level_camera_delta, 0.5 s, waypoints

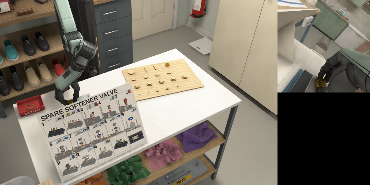R -335 887 956, 0 100 -1, -88 0 -47, 20, tips 19 36 148, 31 75 150, 8 75 150, -14 51 68. Base. Camera 1042, -1 66 75, 100 1 0

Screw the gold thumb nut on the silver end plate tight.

R500500501501414500512t500493500i500509500m500509500r500498503 B500500500
